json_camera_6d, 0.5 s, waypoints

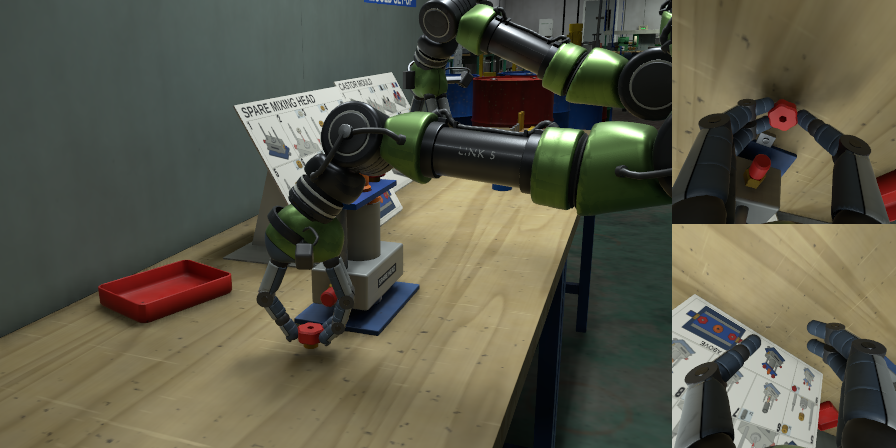R 166 -145 1235, 3 97 26, 33 23 -91, 51, tips 0 -35 145, 12 33 147, -12 33 147. L -31 124 810, 4 96 26, -100 2 6, 24, tips 0 21 145, 12 -19 147, -12 -19 147. Base. Camera 365, -3 -96 -26
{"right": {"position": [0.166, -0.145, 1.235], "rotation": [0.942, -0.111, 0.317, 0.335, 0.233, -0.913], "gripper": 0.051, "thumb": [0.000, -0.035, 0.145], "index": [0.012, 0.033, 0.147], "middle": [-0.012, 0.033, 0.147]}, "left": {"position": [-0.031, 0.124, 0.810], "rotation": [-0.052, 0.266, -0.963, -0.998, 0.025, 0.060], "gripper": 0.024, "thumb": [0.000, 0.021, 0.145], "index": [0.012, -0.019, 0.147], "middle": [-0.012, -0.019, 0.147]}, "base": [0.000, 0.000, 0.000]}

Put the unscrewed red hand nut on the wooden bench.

{"right": {"position": [0.166, -0.145, 1.235], "rotation": [0.942, -0.112, 0.317, 0.335, 0.233, -0.913], "gripper": 0.051, "thumb": [0.000, -0.035, 0.146], "index": [0.012, 0.034, 0.147], "middle": [-0.012, 0.034, 0.147]}, "left": {"position": [-0.031, 0.132, 0.812], "rotation": [-0.051, 0.267, -0.962, -0.998, 0.021, 0.059], "gripper": 0.009, "thumb": [0.000, 0.013, 0.143], "index": [0.012, -0.012, 0.145], "middle": [-0.012, -0.012, 0.145]}, "base": [0.000, 0.000, 0.000]}
